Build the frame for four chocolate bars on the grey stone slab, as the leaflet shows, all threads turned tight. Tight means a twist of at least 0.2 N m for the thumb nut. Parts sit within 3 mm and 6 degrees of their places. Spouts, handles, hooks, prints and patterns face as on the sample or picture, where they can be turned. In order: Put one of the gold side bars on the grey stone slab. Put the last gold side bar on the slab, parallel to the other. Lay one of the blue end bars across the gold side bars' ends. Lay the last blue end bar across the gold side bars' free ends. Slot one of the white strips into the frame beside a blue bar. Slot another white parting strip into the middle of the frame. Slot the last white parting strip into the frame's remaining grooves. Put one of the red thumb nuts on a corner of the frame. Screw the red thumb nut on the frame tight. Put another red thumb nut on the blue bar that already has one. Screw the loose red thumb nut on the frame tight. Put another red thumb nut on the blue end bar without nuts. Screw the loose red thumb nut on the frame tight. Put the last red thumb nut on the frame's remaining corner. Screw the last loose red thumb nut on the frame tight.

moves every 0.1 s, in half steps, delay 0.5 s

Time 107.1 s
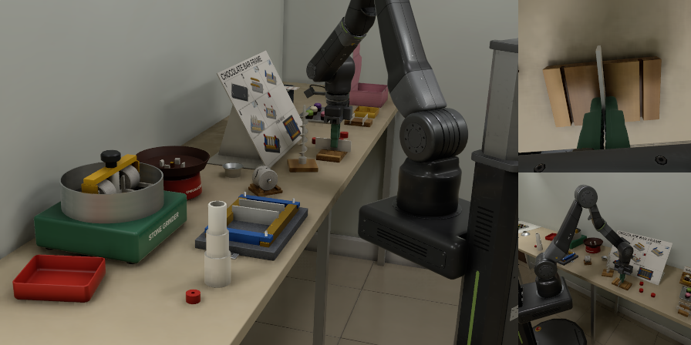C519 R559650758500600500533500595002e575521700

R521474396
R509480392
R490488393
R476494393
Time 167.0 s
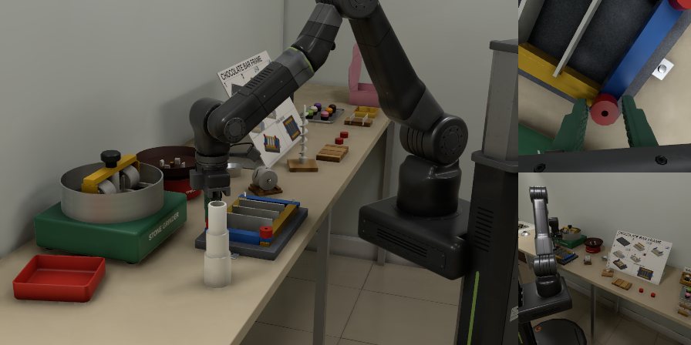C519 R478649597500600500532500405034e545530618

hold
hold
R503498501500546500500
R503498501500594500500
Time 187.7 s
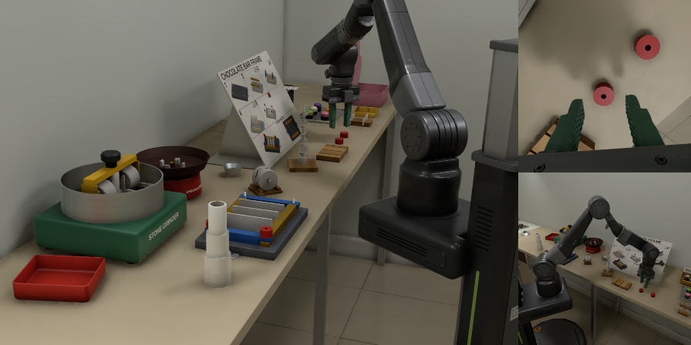C519 R566647793500600500589500545041e578533720

hold
R502506496
R503514493
R503526493
R503534493
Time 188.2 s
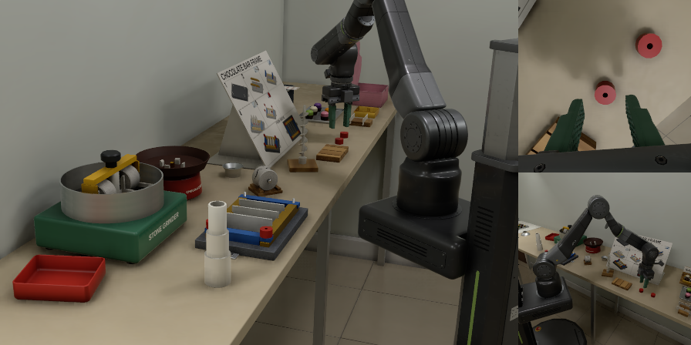C519 R566647792500600500589500545041e578533719

R502538496
R502536496
R501528497
R501520497
hold
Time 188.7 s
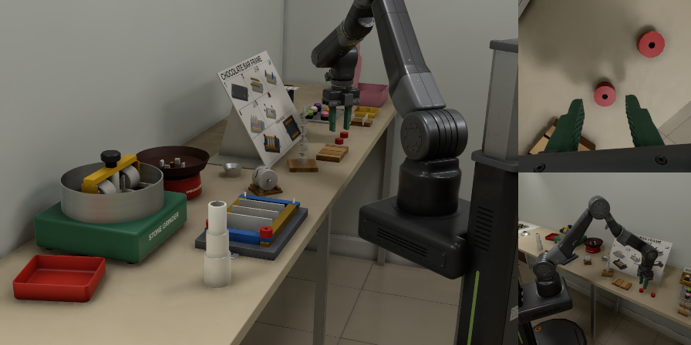C519 R566652792500600500589500545041e577534721

hold
R499498498500500500460
hold
hold
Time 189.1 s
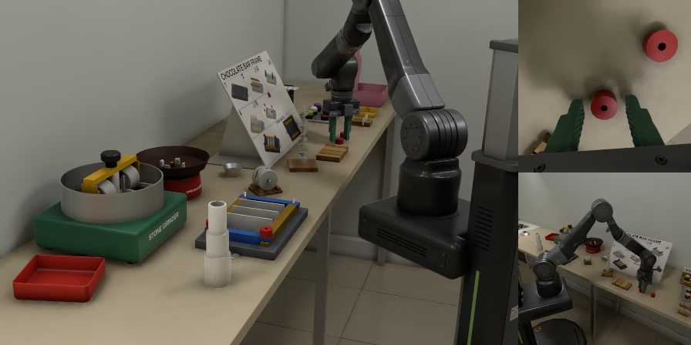C519 R566659791500600500589500545041e576537724

hold
hold
hold
hold
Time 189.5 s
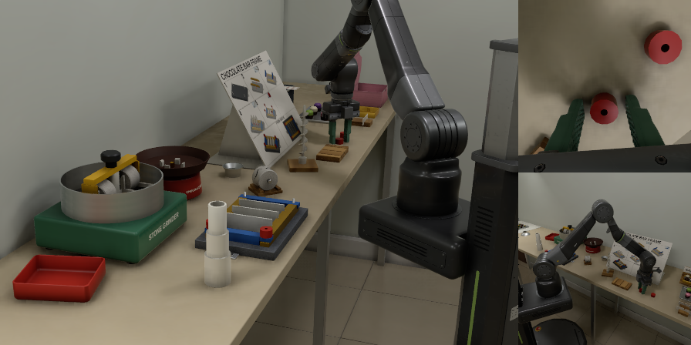C519 R566660791500600500589500545041e576538724

hold
R502486499
R501472497
R501450497
R501432494500498500500
R503418476500486500500
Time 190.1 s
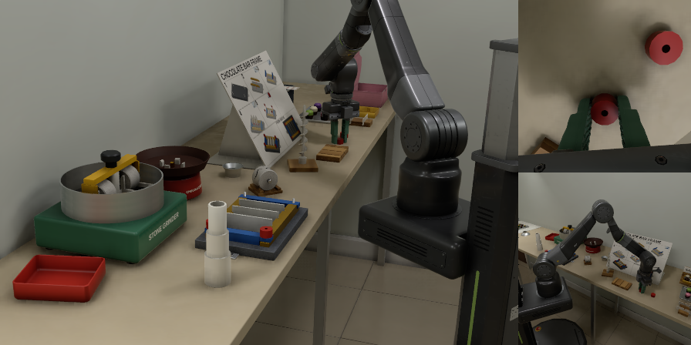C519 R566660792500600500589500545025e576538724

R502418450500472500500
R504436420500454500500
R506460402500442500500
R507472393500436500500
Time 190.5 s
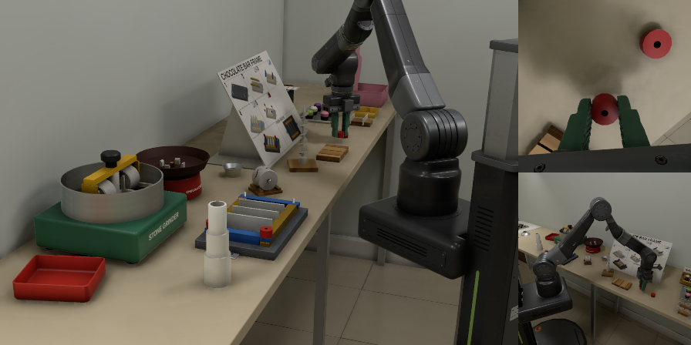C519 R566650791500600500589500545025e578533720

R506472392500434500500
R503472391500434500500
R501476391499434498500
R494480391497434499500
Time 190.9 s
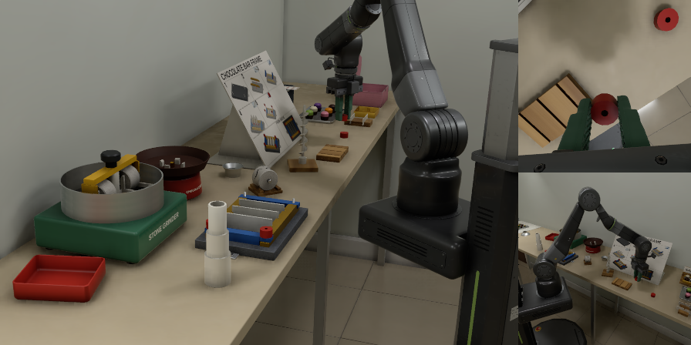C519 R567636776500600500570500571025e582521704

R488482390498434501500
R482484391500434500500
R475488391500434500500
R467492394498434501500
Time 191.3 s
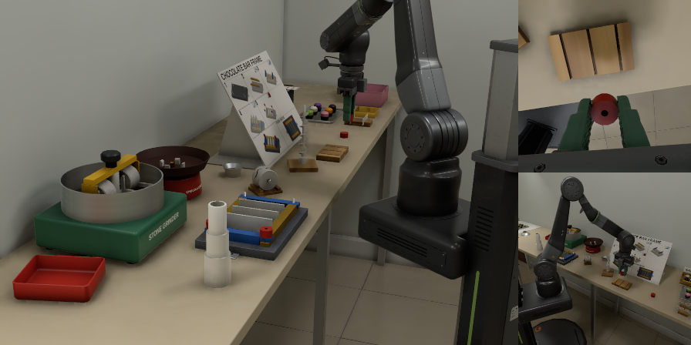C519 R568631753500600501528499596025e587512685

R464494397498434501500
R460496399498434501500
R456498399498434501500
R453500399498436501500
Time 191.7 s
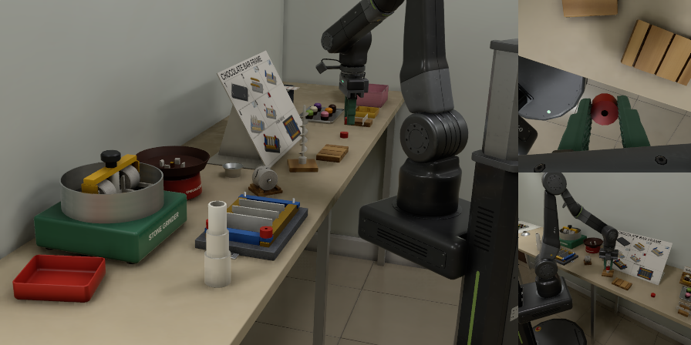C519 R564628729500600501478499598025e593507667

R453500399500436500500
R453500399498436501500
R451500400497436499500
R451500400497436499500
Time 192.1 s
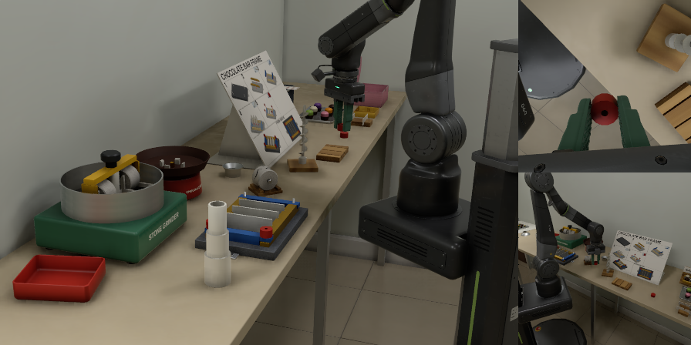C519 R556627707500600501434499575025e600505656

R453498399498434501500
R453498399498434501500
R451500400498436501500
R451500400497436499500
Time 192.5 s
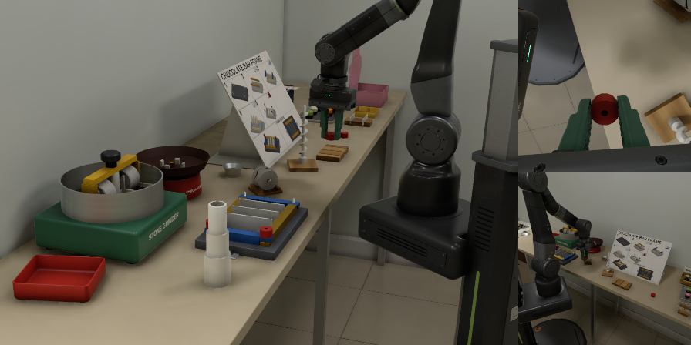C519 R546627685500600501406500535025e605505653

R451498400497436499500
R451500400498436501500
R454504403498436501500
R463518421498440501500
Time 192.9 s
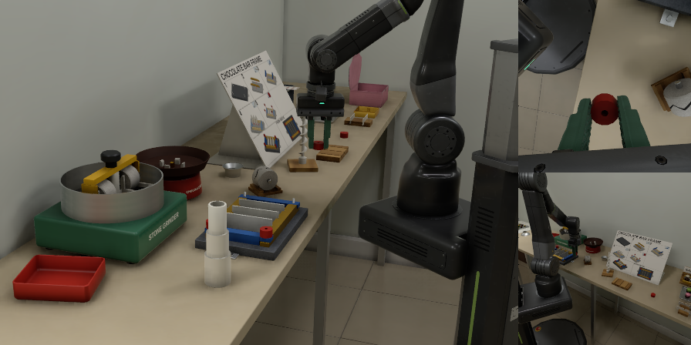C519 R536627663500600501401500486025e602505652

R473532446497448499500
R484534472497462499500
R493526490498478501500
R500514500
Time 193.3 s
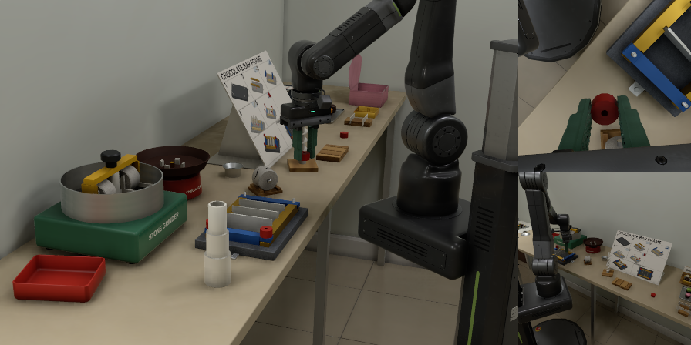C519 R526627642500600501419501441025e594506649

R501504502500498500500
hold
hold
hold
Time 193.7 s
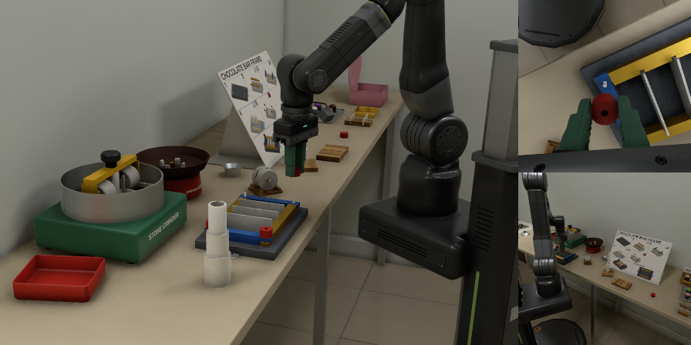C519 R522634634500600500440500420025e585507644

hold
R502500503
hold
R502500503
hold
